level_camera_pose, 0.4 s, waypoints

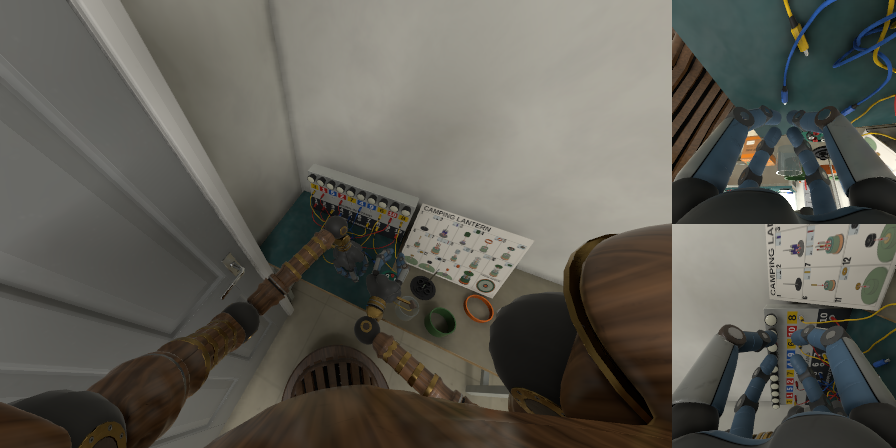R 222 768 392, 44 0 90, -64 71 31, 35, tips 0 -27 179, 28 0 179, 0 27 179, -28 0 179. L 84 915 388, 29 93 -23, -8 26 96, 19, tips 0 19 179, 19 0 179, 0 -19 179, -19 0 179. Base. Head -10 54. Camera 983, 0 81 58, 100 0 0
R555692348544500590436571531035t500500500i500500500m500500500r500500500 L521729347529593477492526596019t500500500i500500500m500500500r500500500 B500500500 E500500

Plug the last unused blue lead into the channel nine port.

L523740346530593477490527596020
